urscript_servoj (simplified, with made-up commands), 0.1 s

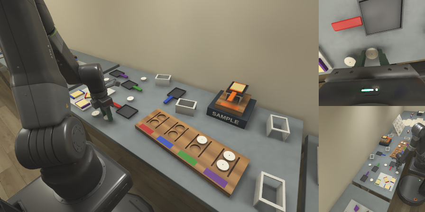R joints -47 31 124 0 25 53, 304 166 21, 0 0 -100, -11 -99 0, 37. Torso joints 500. Base. Camera 26 -385 512, 60 50 -62, 60 -80 -5
servoj([-0.8198, 0.5497, 2.1600, 0.0002, 0.4328, 0.9304])
rq_move(169)
set_torso([0.500])
set_base([0.000, 0.000, 0.0000])

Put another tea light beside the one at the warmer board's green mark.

servoj([-0.8005, 0.5093, 2.1601, -0.0002, 0.4732, 0.9112])
rq_move(175)
